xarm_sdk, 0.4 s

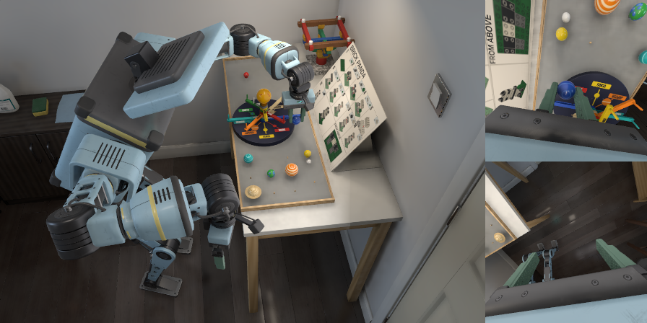R 444 -400 320, 0 0 -100, 0 -100 0, 110. L 566 262 120, 0 -1 -100, -96 -28 0, 32. Base. Camera 606 -919 1299, -13 62 -77, 98 18 -3
right.set_servo_cartesian([444.5, -400.1, 320.4, -180.0, 0.0, 0.0])
right.set_gripper_position(850)
left.set_servo_cartesian([566.3, 262.1, 120.5, 179.9, -0.4, -73.7])
left.set_gripper_position(249)
base.move(0.0, 0.0, 0.0)

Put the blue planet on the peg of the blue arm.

right.set_servo_cartesian([444.6, -400.3, 320.6, -180.0, -0.1, 0.0])
left.set_servo_cartesian([580.0, 357.2, 106.3, 180.0, -0.3, -73.7])
left.set_gripper_position(233)
base.move(0.0, 0.2, 0.0)
